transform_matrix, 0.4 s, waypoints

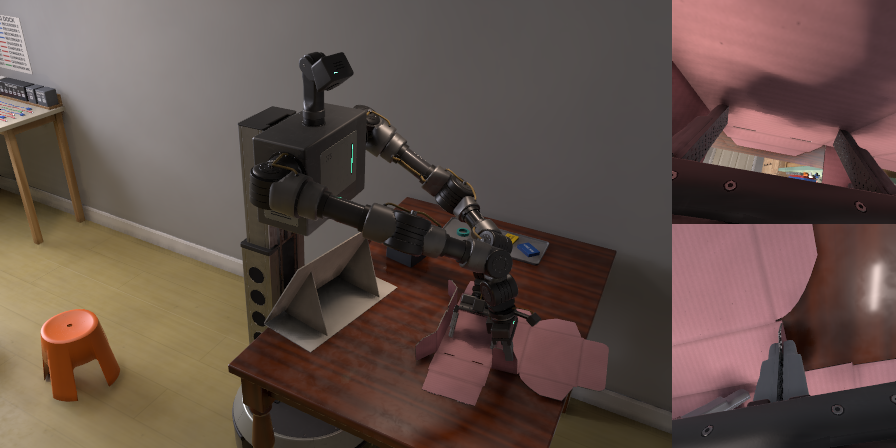R 717 -104 62, 27 2 -96, 9 -100 1, 2. L 596 -38 18, 6 -68 -73, 100 9 0, 110. Base. Camera 921 -1431 1184, -42 76 -50, 87 49 1
right matrix: 0.959 0.092 0.268 0.717 0.090 -0.996 0.020 -0.104 0.269 0.005 -0.963 0.062; gripper: 0.002
left matrix: -0.065 0.996 0.059 0.596 0.727 0.088 -0.681 -0.038 -0.683 -0.001 -0.730 0.018; gripper: 0.110
base: 0.000 0.000 0.000

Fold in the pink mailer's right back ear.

right matrix: 0.926 0.091 0.367 0.709 0.087 -0.996 0.026 -0.106 0.368 0.008 -0.930 0.064; gripper: 0.005
left matrix: -0.079 0.996 0.044 0.595 0.738 0.088 -0.669 -0.038 -0.670 -0.020 -0.742 0.007
